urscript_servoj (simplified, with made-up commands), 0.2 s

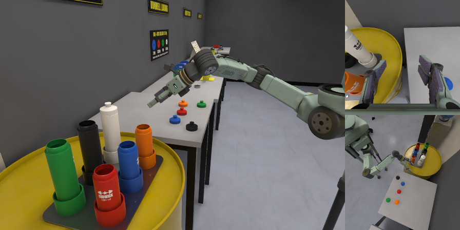R joints 42 99 -70 113 63 -79 -120, 818 161 177, 75 18 -64, 23 -97 0, 78. Torso joints 618. Base. Camera 342 811 452, 48 -79 -39, -85 -52 0
servoj([0.7250, 1.7265, -1.2188, 1.9728, 1.0955, -1.3733, -2.0862])
rq_move(88)
set_torso([0.618])
set_base([0.000, 0.000, 0.0000])

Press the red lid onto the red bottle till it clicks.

servoj([0.8340, 1.7073, -1.2247, 2.0121, 1.0804, -1.3818, -2.0793])
